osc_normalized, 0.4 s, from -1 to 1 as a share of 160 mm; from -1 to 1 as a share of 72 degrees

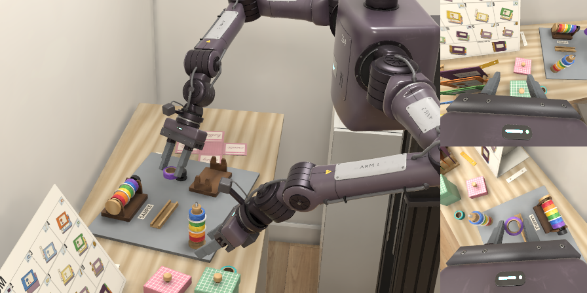R 542 -20 172, 36 40 -84, 74 -67 0, 40. L 464 338 207, 64 -30 -71, -44 -90 -1, 58. Base. Camera 518 1576 1171, -5 -86 -50, -100 6 1

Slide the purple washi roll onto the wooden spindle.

[-0.283, 0.484, 0.005, 0.000, 0.000, 0.000, 0.30, 0.000, 0.000, 0.000, 0.000, 0.000, 0.000, -0.06, 0.000, 0.000, 0.000]
